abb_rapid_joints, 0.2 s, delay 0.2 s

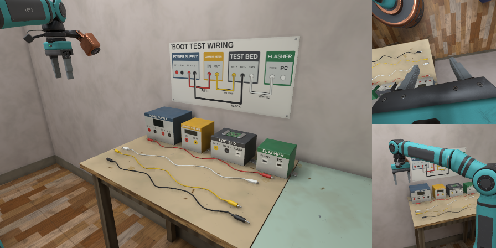R joints -39 -4 86 0 98 38, 485 347 353, 1 0 -100, -2 100 0, 76. Camera 56 -534 439, 76 56 -33, 58 -81 -3
MoveAbsJ [-39.4,-3.7,85.5,-0.3,97.5,38.2], vmax, fine, tool0;
g_MoveTo 76.0;

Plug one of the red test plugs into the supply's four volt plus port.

MoveAbsJ [-34.8,-4.8,92.5,-2.8,84.7,19.4], vmax, fine, tool0;
